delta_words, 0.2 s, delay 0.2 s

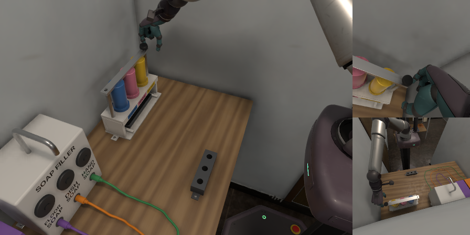R -94 495 836, 0 100 0, -81 0 58, 32, tips 15 16 124, 13 82 125, 7 44 74, -10 40 66, -21 39 60. Base. Camera 735, 0 73 68, 100 0 0

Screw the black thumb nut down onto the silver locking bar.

R right 11 near 20 ccw 18 close 8t500500500i503486499m500500500r500500500l500500499 B500500500
